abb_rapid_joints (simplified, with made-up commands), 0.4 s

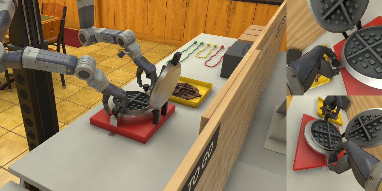R joints 52 48 -94 78 70 -48 -37, 496 -128 901, 0 -1 -100, 52 85 -1, 36, tips 15 21 124, 24 72 126, 7 73 125, -10 40 66, -21 40 59. L joints 8 7 -24 90 -11 -63 24, 497 130 903, 0 0 -100, -100 -8 0, 35, tips 15 -22 124, 24 -72 125, 7 -72 125, -10 -39 65, -22 -40 59. Torso joints 734. Base. Camera 1051 -922 1484, -42 78 -47, 87 49 3
T_ROB_R: MoveAbsJ [51.8,47.7,-93.6,78.0,69.5,-47.8,-36.7], v10, fine, tool0;
T_ROB_R: g_MoveTo 36.5;
T_ROB_R: Set_thumb [15.0,21.0,124.1];
T_ROB_R: Set_index [24.1,72.1,125.6];
T_ROB_R: Set_middle [6.8,72.8,125.3];
T_ROB_R: Set_ring [-10.1,40.5,65.8];
T_ROB_R: Set_little [-21.3,39.6,58.7];
T_ROB_L: MoveAbsJ [7.7,7.2,-23.8,90.4,-11.0,-62.6,23.5], v10, fine, tool0;
T_ROB_L: g_MoveTo 35.1;
T_ROB_L: Set_thumb [15.1,-22.0,123.8];
T_ROB_L: Set_index [23.5,-72.3,125.4];
T_ROB_L: Set_middle [6.8,-72.0,125.0];
T_ROB_L: Set_ring [-9.5,-39.1,64.6];
T_ROB_L: Set_little [-21.5,-39.7,59.3];
Set_torso [734.2];
Set_base [0.0,0.0,0.0];

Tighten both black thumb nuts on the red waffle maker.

T_ROB_R: MoveAbsJ [33.2,55.6,-84.3,53.3,96.8,-72.0,-92.9], v300, fine, tool0;
T_ROB_R: g_MoveTo 29.6;
T_ROB_R: Set_thumb [15.0,25.0,124.1];
T_ROB_R: Set_index [24.1,65.9,125.8];
T_ROB_R: Set_middle [5.8,67.8,125.3];
T_ROB_R: Set_little [-21.0,39.6,58.5];
T_ROB_L: MoveAbsJ [-11.1,18.2,-19.0,78.1,-30.3,-87.9,78.6], v200, fine, tool0;
T_ROB_L: g_MoveTo 28.8;
T_ROB_L: Set_thumb [15.1,-26.0,123.9];
T_ROB_L: Set_index [23.5,-67.3,125.4];
T_ROB_L: Set_middle [5.8,-67.0,125.0];
T_ROB_L: Set_ring [-9.5,-40.0,65.4];
T_ROB_L: Set_little [-21.5,-38.7,59.3];
Set_base [-0.1,0.0,0.0];
